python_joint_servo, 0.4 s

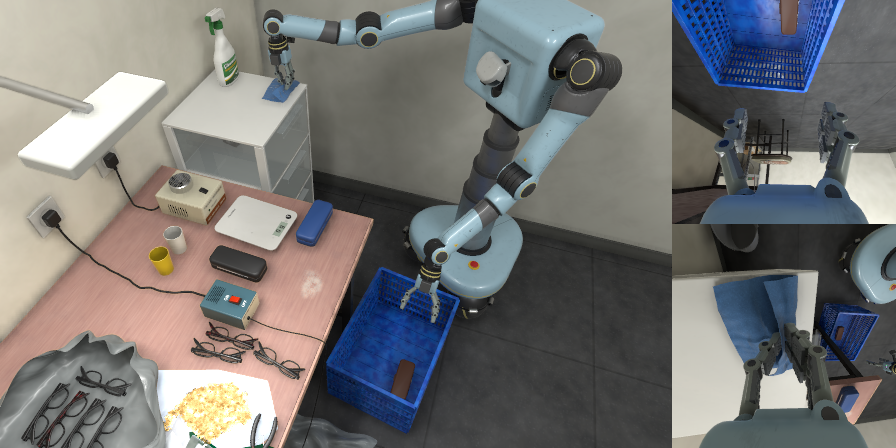R joints 68 29 33 14 -107 -67, 588 -531 911, -7 7 -99, -67 73 10, 2. L joints 22 0 41 -26 -40 56, 521 312 503, 37 29 -88, -62 78 -1, 88. Torso joints 403. Camera 1113 885 1840, -30 -59 -75, -89 46 -1
right.servo_j([1.194, 0.512, 0.585, 0.248, -1.862, -1.161])
right.gripper.move(0.002)
left.servo_j([0.390, 0.008, 0.711, -0.456, -0.695, 0.973])
left.gripper.move(0.088)
torso.move(0.403)

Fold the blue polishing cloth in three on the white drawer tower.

right.servo_j([1.200, 0.511, 0.573, 0.246, -1.858, -1.163])
right.gripper.move(0.000)
